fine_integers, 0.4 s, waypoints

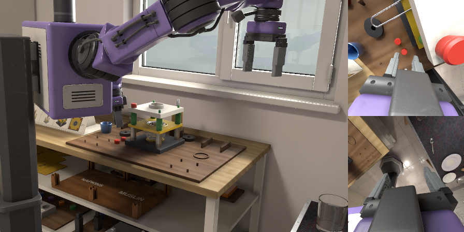R 451 -400 419, 0 0 -100, 0 -100 0, 94. L 354 295 105, 14 -4 -99, -22 -98 0, 38. Base. Camera -255 -1058 515, 54 81 -24, 84 -54 4
45126,-40046,41863,31402,-16,17,9400,35431,29517,10529,30943,-3475,2219,3770,0,0,0

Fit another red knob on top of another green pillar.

45042,-39995,41910,31395,-15,30,9400,35159,29940,2950,30904,-3189,2621,3770,-10,0,7
